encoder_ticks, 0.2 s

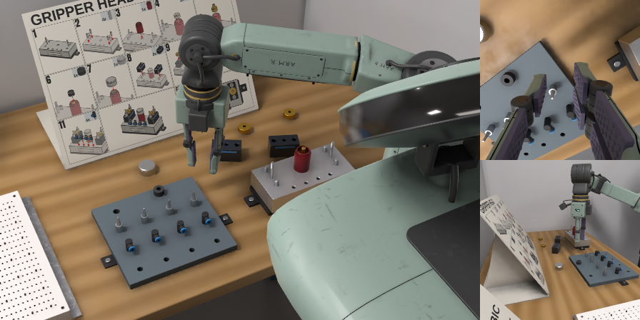R joints 54 109 -80 108 -69 93 93, 676 28 96, -1 0 -100, -59 -81 1, 29. Torso joints 618. Base. Camera -271 483 1070, 64 -36 -68, -47 -88 3
2662,3289,1139,3282,1268,3111,3107,29,618,0,0,2048

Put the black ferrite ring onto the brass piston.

2569,3288,1099,3241,1252,3085,3147,29,618,0,0,2048
